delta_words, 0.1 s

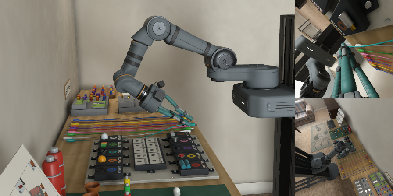R 143 453 1631, 81 58 5, -58 82 -4, 15. Camera 515, -1 21 98, 100 3 0

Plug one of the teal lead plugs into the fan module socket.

R left 16 up 37 near 15 cw 2 tipleft 7 close 15
